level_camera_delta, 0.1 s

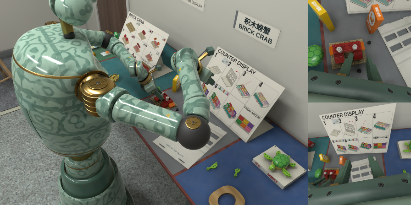R 208 629 863, 52 71 47, 67 0 -75, 44. L 27 867 1054, 55 83 9, 16 0 -99, 33. Base. Camera 956, 0 66 75, 100 0 0

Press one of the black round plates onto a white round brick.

R500500500 L479515486499486510500 B500500500
